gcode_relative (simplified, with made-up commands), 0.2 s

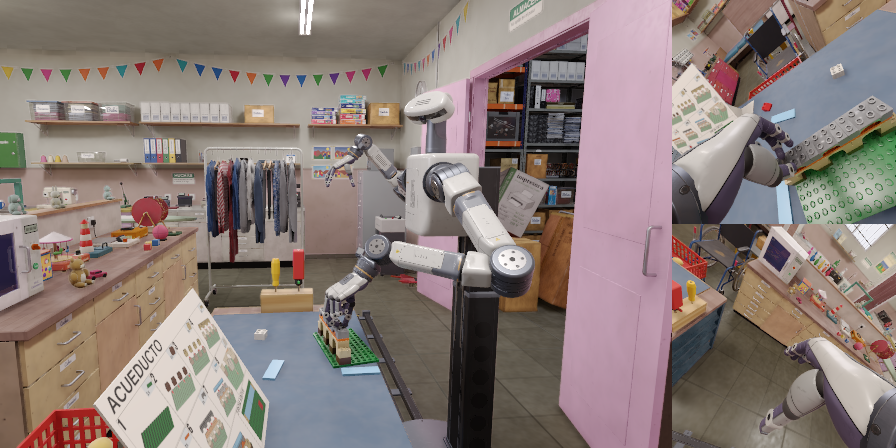R 337 -480 450, 0 0 -100, 100 0 0, 96, tips 15 -12 123, 21 106 124, 4 106 125, -13 107 122, -28 104 102. L 408 353 115, 3 1 -100, -98 -22 -3, 17, tips 15 -30 125, 26 -69 128, 6 -56 122, -10 -40 66, -21 -39 60. Base. Camera 491 1399 522, -7 -99 -13, -100 7 0

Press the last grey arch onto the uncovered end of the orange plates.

T2 G91 G1 X0.0 Y0.0 Z0.0 A0.0 B0.0 C0.0 S11.0
T2 M100 (thumb) 0.0 -2.7 -1.0
T2 M100 (index) -0.7 4.5 -2.1
T2 M100 (middle) -1.1 -0.9 -0.1
